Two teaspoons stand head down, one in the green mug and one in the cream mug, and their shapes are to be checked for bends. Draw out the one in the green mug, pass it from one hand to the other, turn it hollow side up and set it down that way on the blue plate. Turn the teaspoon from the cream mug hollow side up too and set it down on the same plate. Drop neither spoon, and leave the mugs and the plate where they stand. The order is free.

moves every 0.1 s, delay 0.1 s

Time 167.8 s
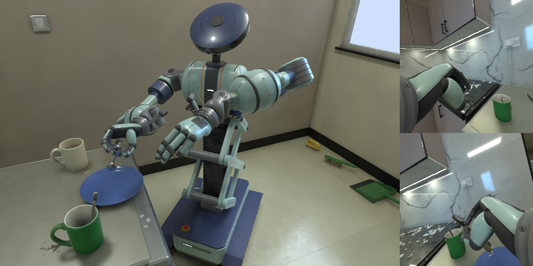C529 R436605410501549413418450471000t518536606i519553608m507545564r490543557e418632525 L476594389437568463510554583027t515474624i523433625m506432625r490460566e579569475

R496505504515490508500 L510502496499496503500e496513493
R496505505515490508500 Le491508495
R497505504514490508500
R498506503514490508500
R497505503514490508500
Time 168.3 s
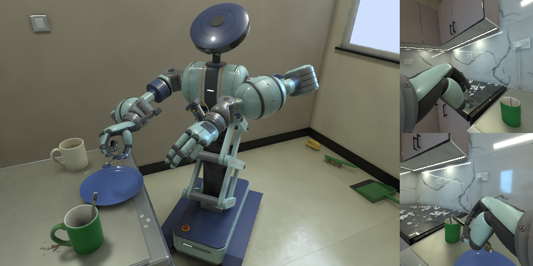C529 R435609412506570429434450445000t518536606i519553608m507545564r490543557e411625527 L478595387437566460505555583027t515474624i523433625m506432625r490460566e581571474

R497505503514490508500
R497506504514490507500e500483496
R498506504514491507500e502482495
R498505503515491508500
R499506503515490508500
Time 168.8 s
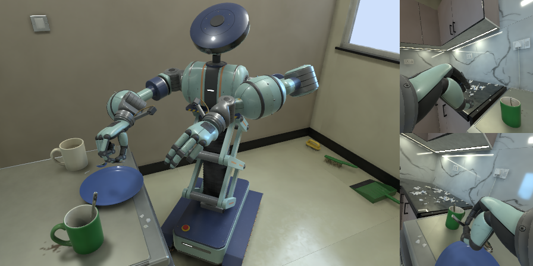C529 R433614413505587450452458423000t518536606i519553608m507545564r490543557e409617527 L478595387437566460505555583027t515474624i523433625m506432625r490460566e580571474

R499506503514490508500
R498506504514490508500
R498506504514490508500
R499506503514490508500
R500507503514491508500
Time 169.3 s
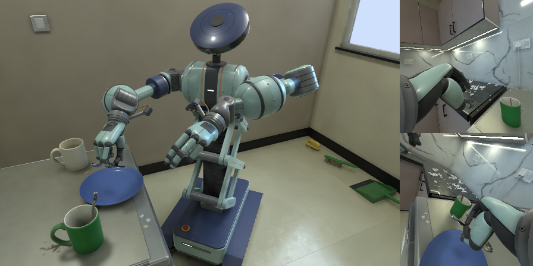C529 R432617415499596472471473408000t518536606i519553608m507545564r490543557e411611525 L478595387437566460505555583027t515474624i523433625m506432625r490460566e580571474

R500509504514491507500
R499519504513491507500
R499529504511492506500
R500531503507496504500
R500526503
